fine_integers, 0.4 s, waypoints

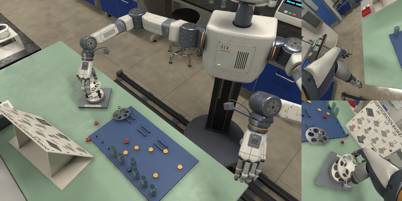R 337 -675 105, 1 -1 -100, 99 14 1, 96, tips 15 -12 123, 24 106 124, 6 106 126, -10 40 66, -21 40 59. L 608 112 230, 0 0 -100, -100 0 0, 96, tips 15 12 123, 21 -106 124, 4 -106 125, -13 -107 122, -28 -104 102. Base. Camera 1084 14 1008, -61 -28 -74, -37 93 -6
33706,-67482,10534,20466,23676,50,9600,1498,-1249,12277,2358,10623,12384,635,10600,12552,-1029,4009,6592,-2131,3967,5901,60832,11194,22993,22220,-22198,-7,9600,1510,1199,12309,2107,-10566,12423,400,-10620,12530,-1252,-10689,12155,-2812,-10439,10221,0,0,0

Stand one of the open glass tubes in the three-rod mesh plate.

33708,-67479,11982,20465,23677,48,9600,1498,-1243,12325,2356,10677,12385,629,10604,12545,-1035,3993,6596,-2120,3923,5944,60832,11195,22990,22220,-22198,-7,9600,1510,1199,12309,2107,-10566,12423,400,-10620,12530,-1252,-10689,12155,-2812,-10439,10221,-2,-3,-4
